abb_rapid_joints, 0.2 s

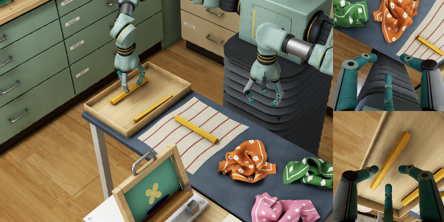R joints 96 64 -100 104 -121 103 97, 462 -378 56, 0 0 -100, -2 100 0, 53, tips 0 -34 147, 30 17 147, -30 17 147. L joints 114 40 -90 128 -102 110 22, 353 151 200, 0 1 -100, 86 -50 -1, 60, tips 0 38 147, 33 -19 147, -32 -19 147. Torso joints 298. Base. Camera 1498 855 1324, -53 -53 -66, -68 73 -5
T_ROB_R: MoveAbsJ [96.0,63.9,-99.6,104.2,-120.8,102.9,97.0], vmax, fine, tool0;
T_ROB_R: g_MoveTo 52.6;
T_ROB_R: Set_thumb [0.0,-34.3,146.9];
T_ROB_R: Set_index [29.7,17.2,146.6];
T_ROB_R: Set_middle [-29.7,17.1,146.6];
T_ROB_L: MoveAbsJ [114.1,39.9,-90.4,128.2,-102.0,110.4,22.3], vmax, fine, tool0;
T_ROB_L: g_MoveTo 59.6;
T_ROB_L: Set_thumb [0.0,38.1,146.8];
T_ROB_L: Set_index [32.5,-18.9,146.9];
T_ROB_L: Set_middle [-32.5,-19.1,146.9];
Set_torso [297.6];
Set_base [0.0,0.0,0.0];

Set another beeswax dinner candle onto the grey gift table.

T_ROB_R: MoveAbsJ [96.0,64.0,-99.8,104.3,-121.1,102.9,97.4], vmax, fine, tool0;
T_ROB_R: g_MoveTo 52.9;
T_ROB_R: Set_thumb [0.0,-34.3,147.0];
T_ROB_R: Set_index [30.1,17.6,146.3];
T_ROB_R: Set_middle [-29.9,17.2,146.7];
T_ROB_L: g_MoveTo 60.2;
T_ROB_L: Set_thumb [0.0,38.0,147.4];
T_ROB_L: Set_index [32.8,-19.1,146.9];
T_ROB_L: Set_middle [-32.8,-19.2,146.9];
Set_base [0.0,-0.1,0.0];
